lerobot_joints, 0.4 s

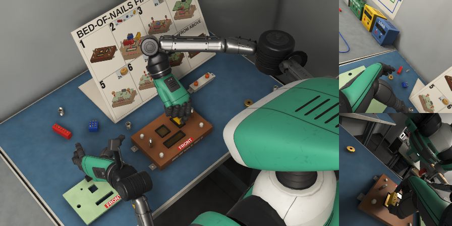R joints 89 28 -81 74 118 -113 -124, 457 -107 62, -4 11 -99, -99 9 5, 20, tips 15 22 124, 15 69 125, 6 45 63, -10 43 56, -22 41 51. L joints 10 13 -12 137 1 -74 101, 518 125 112, 63 -67 -40, -64 -74 22, 96, tips 15 12 123, 21 -106 124, 4 -106 125, -13 -107 122, -28 -104 102. Torso joints 237. Camera -102 498 1156, 42 -43 -80, -73 -68 -1
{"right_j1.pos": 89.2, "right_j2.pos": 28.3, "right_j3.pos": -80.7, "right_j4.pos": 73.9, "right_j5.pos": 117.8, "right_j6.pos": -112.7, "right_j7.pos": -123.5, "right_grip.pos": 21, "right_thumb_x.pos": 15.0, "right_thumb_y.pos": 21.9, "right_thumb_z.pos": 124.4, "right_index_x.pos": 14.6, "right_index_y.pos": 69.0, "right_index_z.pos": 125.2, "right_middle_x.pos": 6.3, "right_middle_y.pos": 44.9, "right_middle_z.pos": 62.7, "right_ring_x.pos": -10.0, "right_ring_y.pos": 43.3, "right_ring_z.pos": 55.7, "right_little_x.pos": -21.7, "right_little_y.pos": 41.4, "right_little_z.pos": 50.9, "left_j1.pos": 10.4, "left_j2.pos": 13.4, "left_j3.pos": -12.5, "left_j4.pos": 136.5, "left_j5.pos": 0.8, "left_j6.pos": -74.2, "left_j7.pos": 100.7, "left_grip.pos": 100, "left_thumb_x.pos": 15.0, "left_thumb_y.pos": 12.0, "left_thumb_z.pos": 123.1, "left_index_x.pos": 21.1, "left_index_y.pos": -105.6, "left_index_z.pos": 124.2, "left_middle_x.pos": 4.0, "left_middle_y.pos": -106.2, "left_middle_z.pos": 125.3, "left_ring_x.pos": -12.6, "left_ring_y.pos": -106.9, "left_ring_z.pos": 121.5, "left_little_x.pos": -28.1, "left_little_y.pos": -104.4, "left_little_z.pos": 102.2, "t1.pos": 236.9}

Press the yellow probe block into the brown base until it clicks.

{"right_j1.pos": 89.7, "right_j2.pos": 28.7, "right_j3.pos": -82.2, "right_j4.pos": 74.6, "right_j5.pos": 117.9, "right_j6.pos": -111.9, "right_j7.pos": -124.2, "right_grip.pos": 5, "right_thumb_x.pos": 17.0, "right_thumb_y.pos": 50.9, "right_thumb_z.pos": 115.4, "right_index_x.pos": 19.6, "right_index_y.pos": 41.0, "right_index_z.pos": 115.2, "right_middle_x.pos": 6.3, "right_middle_y.pos": 45.0, "right_middle_z.pos": 62.7, "right_ring_x.pos": -10.1, "right_ring_y.pos": 43.6, "right_ring_z.pos": 55.5, "right_little_x.pos": -21.3, "right_little_y.pos": 41.4, "right_little_z.pos": 51.0, "left_j1.pos": 10.4, "left_j2.pos": 13.4, "left_j3.pos": -12.5, "left_j4.pos": 136.6, "left_j5.pos": 0.8, "left_j6.pos": -74.3, "left_j7.pos": 100.7, "left_grip.pos": 100, "left_thumb_x.pos": 15.0, "left_thumb_y.pos": 12.0, "left_thumb_z.pos": 123.1, "left_index_x.pos": 21.1, "left_index_y.pos": -105.6, "left_index_z.pos": 124.2, "left_middle_x.pos": 4.0, "left_middle_y.pos": -106.2, "left_middle_z.pos": 125.3, "left_ring_x.pos": -12.6, "left_ring_y.pos": -106.9, "left_ring_z.pos": 121.5, "left_little_x.pos": -28.1, "left_little_y.pos": -104.4, "left_little_z.pos": 102.2, "t1.pos": 236.5}
